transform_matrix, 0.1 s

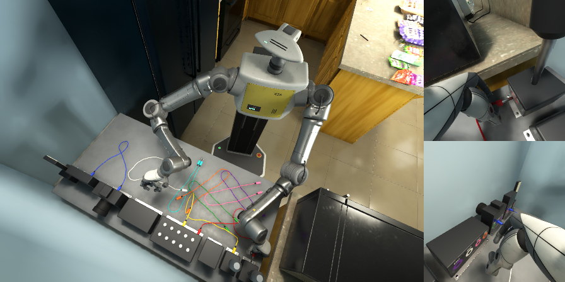R 600 -485 161, 38 1 -93, 0 -100 -1, 10, tips 17 32 122, 18 70 123, 7 46 80, -11 43 71. L 777 87 50, 18 -28 -94, -22 -94 24, 0, tips 19 -45 122, 18 -67 123, 7 -49 67, -11 -46 60. Base. Camera 821 -169 1229, -47 -6 -88, -19 98 4
right matrix: 0.926 0.001 0.377 0.600 -0.002 -1.000 0.008 -0.485 0.377 -0.008 -0.926 0.161; gripper: 0.010; thumb: 0.017 0.032 0.122; index: 0.018 0.070 0.123; middle: 0.007 0.046 0.080; ring: -0.011 0.043 0.071
left matrix: 0.958 -0.225 0.179 0.777 -0.168 -0.944 -0.285 0.087 0.233 0.243 -0.942 0.050; gripper: 0.000; thumb: 0.019 -0.045 0.122; index: 0.018 -0.067 0.123; middle: 0.007 -0.049 0.067; ring: -0.011 -0.046 0.060
base: 0.000 0.000 0.000

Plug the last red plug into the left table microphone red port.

right matrix: 0.926 0.001 0.379 0.599 -0.002 -1.000 0.007 -0.485 0.379 -0.007 -0.926 0.162; thumb: 0.016 0.031 0.123; middle: 0.007 0.047 0.080
left matrix: 0.958 -0.225 0.179 0.769 -0.168 -0.944 -0.285 0.090 0.233 0.243 -0.942 0.050; thumb: 0.028 -0.074 0.102; index: 0.026 -0.035 0.103; middle: 0.007 -0.049 0.066; ring: -0.011 -0.047 0.059
